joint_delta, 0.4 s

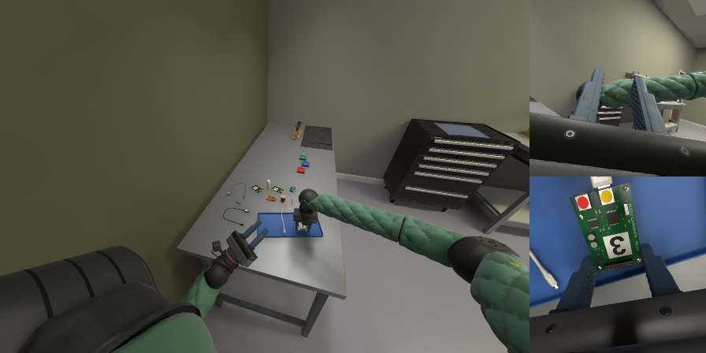R joints 71 9 -99 82 -108 76 54, 729 172 31, -1 0 -100, 39 -92 0, 49. L joints -35 8 9 138 139 -28 60, 460 252 286, 79 -36 49, -41 -91 -1, 31. Torso joints 861. Camera 135 47 785, 69 41 -59, 51 -86 0

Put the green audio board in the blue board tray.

R492501496493494491496490
